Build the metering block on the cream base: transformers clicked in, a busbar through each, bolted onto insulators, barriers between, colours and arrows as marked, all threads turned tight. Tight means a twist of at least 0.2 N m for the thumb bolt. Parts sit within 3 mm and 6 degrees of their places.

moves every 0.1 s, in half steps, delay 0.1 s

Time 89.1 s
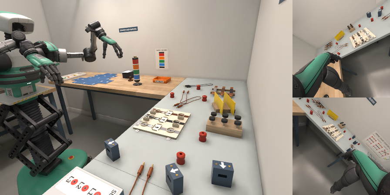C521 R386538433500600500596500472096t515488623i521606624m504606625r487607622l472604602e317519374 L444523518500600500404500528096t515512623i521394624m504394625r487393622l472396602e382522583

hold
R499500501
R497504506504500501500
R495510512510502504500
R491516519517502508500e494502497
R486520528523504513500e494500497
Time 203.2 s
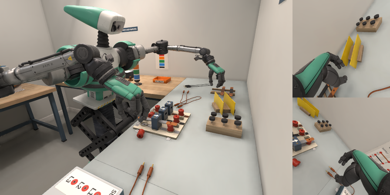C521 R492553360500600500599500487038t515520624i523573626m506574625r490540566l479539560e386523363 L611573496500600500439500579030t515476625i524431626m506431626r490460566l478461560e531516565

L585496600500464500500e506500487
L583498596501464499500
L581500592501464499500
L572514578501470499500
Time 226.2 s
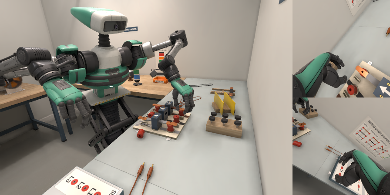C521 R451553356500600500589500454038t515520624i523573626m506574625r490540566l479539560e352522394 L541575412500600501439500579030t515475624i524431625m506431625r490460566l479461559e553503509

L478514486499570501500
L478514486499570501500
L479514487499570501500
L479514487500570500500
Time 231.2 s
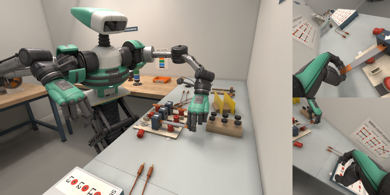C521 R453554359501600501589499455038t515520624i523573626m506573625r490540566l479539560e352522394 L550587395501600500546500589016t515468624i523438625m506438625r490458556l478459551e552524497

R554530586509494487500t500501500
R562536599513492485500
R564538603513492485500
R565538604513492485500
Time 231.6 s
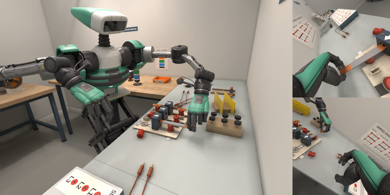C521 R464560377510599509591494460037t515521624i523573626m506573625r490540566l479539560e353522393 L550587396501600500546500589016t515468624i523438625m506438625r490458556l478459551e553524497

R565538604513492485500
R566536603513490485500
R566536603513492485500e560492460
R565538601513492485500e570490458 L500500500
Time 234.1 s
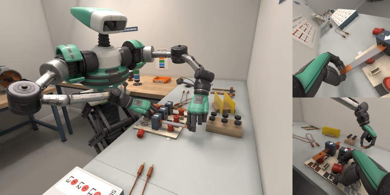C521 R504591437533586539593477471036t515521624i523573626m507571625r490540566l479539560e399539376 L550588396501600500546500589016t515468624i523438625m506438625r490458556l478459551e552524497

Rt500502500i500497500m500498500
Rt500507500i500491500m500495500
Rt500511500i500494500
Rt500509500i500494500m500495500
Rt500499500i500498500m500499500
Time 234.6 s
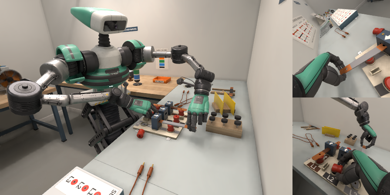C521 R504592437533586539593478471026t515526625i524567626m507568626r490540566l479539560e399539376 L550588396501600500546500589016t515468624i523438625m506438625r490458556l478459551e552524497

Rt500504498i500494498m500496498r500500499l500500499
Rt501512496i499492497m499493497r500500497l500500497
R500500500t502518495i499491497m499492497
R500496500r500500497l501500497
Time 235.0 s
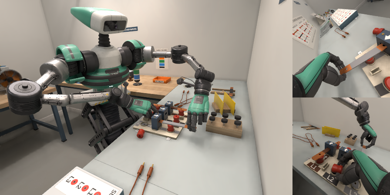C521 R504592437532586539593478472024t515526624i524565625m506566625r490540564l479539558e399539376 L550588396501600500546500589016t515468624i523438625m506438625r490458556l478459551e552524497

R500484500r500500497l501501497
R500468500r500500497
R500464500497498500500r500500497l500500498
R500468500494494500500r500500497l500500498
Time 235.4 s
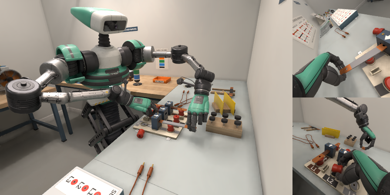C521 R504588437532586539593478472024t515527624i524565625m506565625r491540561l479540555e399537375 L550588396501600500546500589016t515468624i523438625m506438625r490458556l478459551e552524497

R500480503488482505500e518454492
R502490504479468508500r500501498l500501498e534436493
R504496504469456507500e545420495
R503496505463448505500
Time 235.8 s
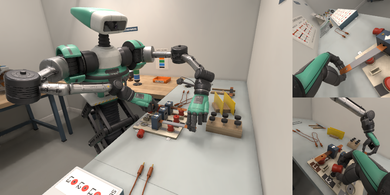C521 R504584438523591533597479489024t515527624i524565625m506565625r491540558l479540553e402528374 L550588396501600500546500589016t515468624i523438625m506438625r490458556l478459551e552524497

R502496504460444502500r499501499l500501499
R500496506460444499500
R499498507460444497500
R499498507461444492500m500494498r500501499e552408535
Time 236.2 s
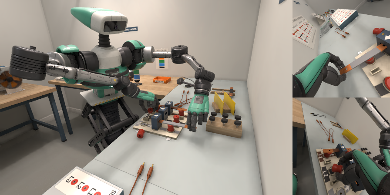C521 R504584438514598514593482532024t515527624i524565625m506565625r490541557l478541552e413510375 L550587396501600500546500589016t515468624i523438625m506438625r490458556l478459551e553524497

R497498506464442486500
R497498506465442482500
R495500506466444478500
R495500506469444475500r500501499
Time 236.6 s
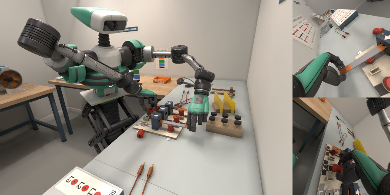C521 R504584439522597495570487570024t515527624i524565625m506565625r490542556l478541551e422493383 L550588396501600500546500589016t515468624i523438625m506438625r490458556l478459551e552523497

R493502505473444473500
R493502505474444472500
R493502505480444469500
R493502502483442466500
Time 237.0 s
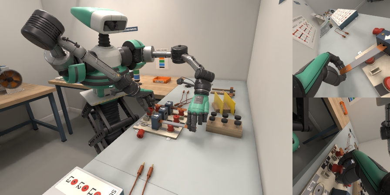C521 R504584440545589490536493593024t515527624i524565625m506565625r490543556l478541551e424487387 L550588396501600500546500589016t515468624i523438625m506438625r490458556l478459551e552523497

R493502499487442464500
R494504500490444464500
R496504499495446466500 Lt502490497i500504499r500499500
R497506497500452467500
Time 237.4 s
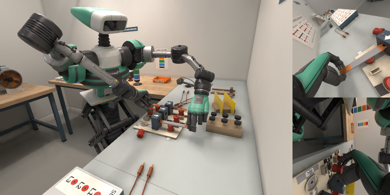C521 R504584441568573505495498600024t515527624i524565625m506565625r490543556l478541551e422489385 L550587396501600500546500589016t515468624i523438625m506438625r490458556l478459551e552523497

R497516497500466476500
R499524499501482487500
R500518500
R500506503500498500500
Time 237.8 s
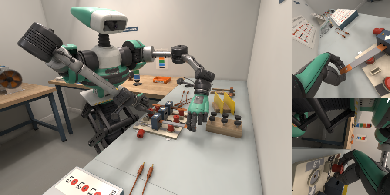C521 R504587441575563520474500597024t515527624i524565625m506565625r490543556l478541551e423496382 L550588395501600500546500589016t515468624i524438625m506438625r490457556l478459551e552523497

hold
hold
R503504503499500504500
R503510505499500507500
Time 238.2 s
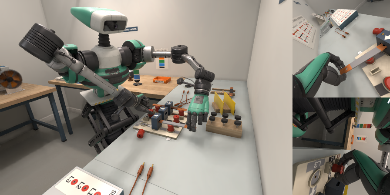C521 R504588441575563520474500596024t515527624i524565625m506565625r490543556l478541551e423497382 L550587396501600500546500589016t515468624i524438625m506438625r490457556l478459551e552523497

R503514505
R500514503500500503500
hold
R499502499
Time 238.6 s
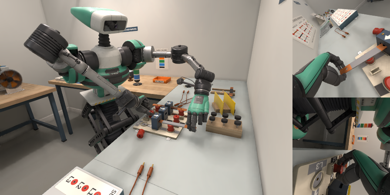C521 R504590442573565520473500596023t515527624i524565625m506565625r490543556l478541551e426497382 L550588396501600500546500589016t515468624i524438625m506438625r490457556l478459551e552523497

hold
hold
Rt501508498i499495499m500497499
Rt500499500i500499500m500499500
Ri500501500m500501500
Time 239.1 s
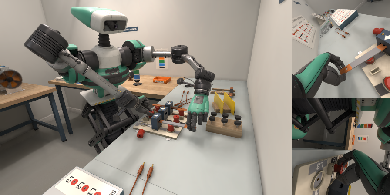C521 R504591442573565521473499596024t515526624i524565625m506566625r490543556l478541551e426497382 L550588396501600500546500589016t515468624i524438625m506438625r490457556l478459551e552523497

Rt500499500i500502500m500502500
Rt500499500i500502500m500502500
R500500500t500497500i500503500m500503500
Rt500495500i500506500m500505500r500500503l500499502
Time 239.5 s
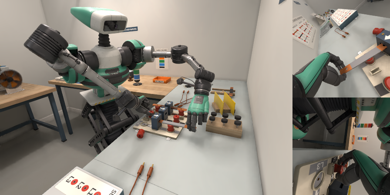C521 R504591442573566520473500596029t515525624i524568625m506568625r490543556l478541551e426497382 L550588396501600500546500589016t515468624i524438625m506438625r490457556l478459551e552523497

Rm500505500r500499504l500498505
Rr500498507 Lt500490497
hold
R500486500r500500504l500500502
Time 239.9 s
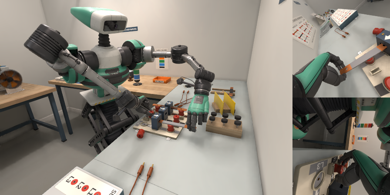C521 R504591442573565520473500596038t515520624i524573625m506573625r490541561l478539556e426497382 L550587396501600500546500589016t515468624i524438625m506438625r490457556l478459551e552523497

R500460500r500500502
R499440499499504501500r500500502l501500502
R497436497499508504500
R498446490498518514500r500500502l500500502
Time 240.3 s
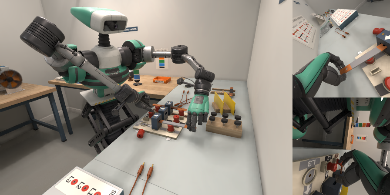C521 R504582441573566519475500597039t515520624i524573625m506573625r490541565l479539558e424492384 L550588396501600500546500589016t515468624i524438625m506438625r490457556l478459551e552523497

R499462480496532526500l500500501
R496478472496546537500
R495486466498554541500e500440551
R494490465502556542500e499458540
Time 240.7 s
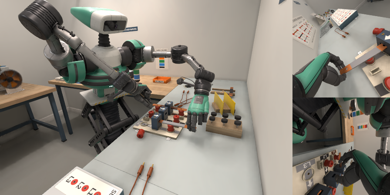C521 R503576436560580501499499600039t515520624i524573625m506573625r490541566l478539559e422478392 L550588396501600500546500589016t515468624i524438625m506438625r490457556l478459551e552523497

R495492463508556542500e497472527
R497492462512558543500e497484516
R498492460516558542500e496496504
R498494460521558540500e494504492
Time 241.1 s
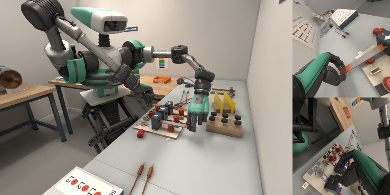C521 R501576428530595489538499593039t515520624i524573625m506573625r490541566l479539559e421472398 L550588396501600500546500589016t515468624i524438625m506438625r490457556l478459551e552524497

R496494459525558538500e489512482
R495496458529558537500e486522474
R493496456532558534500e478530467
R492496455534556531500e471534463
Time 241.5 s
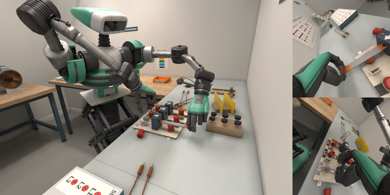C521 R499575420501600500571499570039t515520624i524573625m506573625r490541566l479539559e419474395 L550588396501600500546500589016t515468624i524438625m506438625r490457556l478459551e552524497

R489498455538556526500e465540461
R489500455539556522500e458544460
R489500455541556518500e451546462
R488500454543556515500e444550463
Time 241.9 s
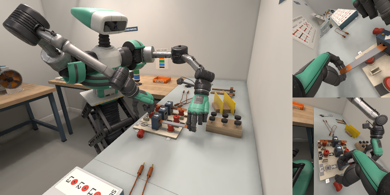C521 R497574412489595529593499537039t515520624i524573625m506573625r490541566l479539559e412482387 L550587396501600500546500589016t515468624i524438625m506438625r490457556l478459551e553524497

R485500454544556510500e436554467
R485504457543554506500e433556472
R485514463540550501500e435562477
R488530471531540498500e445564480
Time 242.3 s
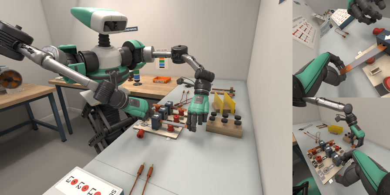C521 R494574404501580559600500499039t515520624i524573625m506573625r490541566l479539559e400493380 L550588396501600500546500589016t515468624i524438625m506438625r490457556l478459551e552524497

R492544479521528497500e464562484
R495554488513516498500
R498552496507508498500
R500540500
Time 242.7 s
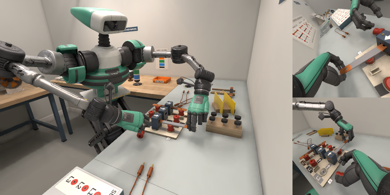C521 R493583400514571569598500481039t515520624i524573625m506573625r490541566l479539559e392506376 L550587396501600500546500589016t515468624i524438625m506438625r490457556l478459551e552524497

R499520501
hold
hold
hold
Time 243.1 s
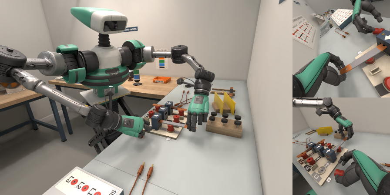C521 R493587400514571569598500480039t515520624i524573625m506573625r490541566l479539559e392509376 L550587396501600500546500589016t515468624i524438625m506438625r490457556l478459551e552524497

R497518500
R494536500
R494544500499500501500
R497538500e501532496
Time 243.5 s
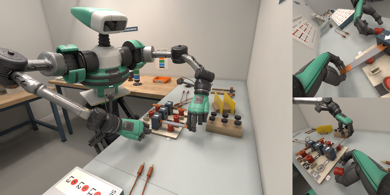C521 R493592400514571569598500480039t515520624i524573625m506573625r490541566l479539559e393512375 L550588396501600500546500589016t515468624i524438625m506438625r490457556l478459551e552524497

R501524501500500500500
hold
hold
Rm500502501
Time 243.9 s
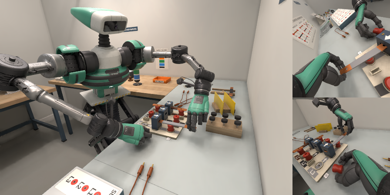C521 R493596400514571569598500480038t515520624i524573625m506573625r490541566l479539559e393516375 L550587396501600500546500589016t515468624i524438625m506438625r490457556l478459551e553524497

Rt500502500i500497500m500499501
Rt500508501i500491500m500493501
Rt500511500i500489500m500489500
Rt500510500i500494500m500495500
Rt501500500i500499500m500497500
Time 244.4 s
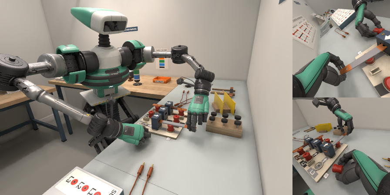C521 R493595400514571569598500480025t515526625i524566626m507566626r490541566l479539559e393516375 L550588396501600500546500589016t515468624i524438625m506438625r490457556l478459551e552524497

Rt501507498i499496499m499497499r500500499
Rt501514496i499492498m499494498r500500497l500500498
Rt501519494i498490497m499492496l501500497
R499498501r500500497
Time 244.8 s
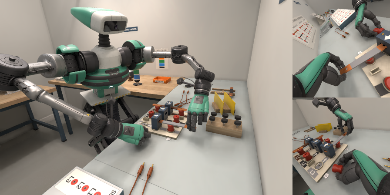C521 R493595400514571569598500480024t515527624i524565626m506566626r490541564l478539558e393516375 L550587396501600500546500589016t515468624i524438625m506438625r490457556l478459551e552524497

R497482500t502518495i498490497m500491497r500500497l501501498
R499464499t501515497i499491498m500492498l501500498
R500454500t501512497i499493498m500494498r500500497l500500498
R501454501497498500500l500500498
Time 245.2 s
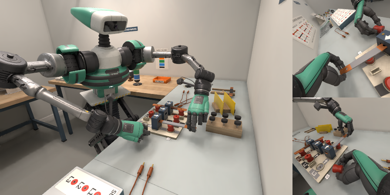C521 R492591400514571569598500480023t514527625i524564626m507566625r491541561l479540555e392514375 L550588395501600500546500589016t515468624i524438625m506438625r490457556l478459551e553524497

R500460503496496502500t502513496r499500497l500500498
R502464504494492500500l500501498
R502470507490484502500r500501497l500501498
R503474511485476502500
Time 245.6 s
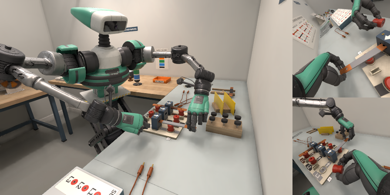C521 R493583400511573567599500484023t514527624i523564625m506565625r490541558l479540553e391508376 L550588396501600500546500589016t515468624i524438625m506438625r490457556l478459551e552524497

R507480517472462502500
R508486524463450499500r499501499l500501499e544470505
R509490529457444497500e544478505
R506494532459444492500e536490502
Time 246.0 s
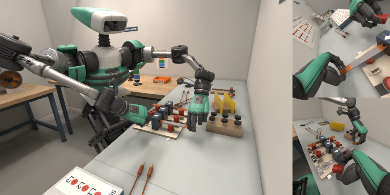C521 R493580403494586551599500513023t514527624i523564625m506565625r490542556l478541551e398501377 L550587396501600500546500589016t515468624i524438625m506438625r490457556l478459551e552524497

R503494532458442487500e527492503
R502492531461442484500e518500500
R502494531463442478500
R500494530466442475500
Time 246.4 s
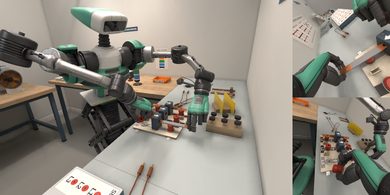C521 R494580408488597519586501551023t514527624i523564625m506565625r490542556l478542551e404499378 L550588396501600500546500589016t515468624i524438625m506438625r490457556l478459551e552524497

R499496528469444472500
R497496530471444469500
R496496529474442466500t501515497r500501500
R496498526478442464500
